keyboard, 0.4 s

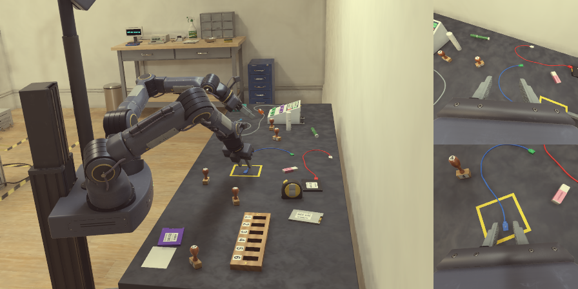R 74 691 1707, 28 82 51, 88 -1 -47, 32. L 116 554 1951, 74 67 8, 11 0 -99, 60. Base. Camera 733, -2 33 94, 100 6 0

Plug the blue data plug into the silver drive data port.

R> d3 f21 w9 k2 q3 j1
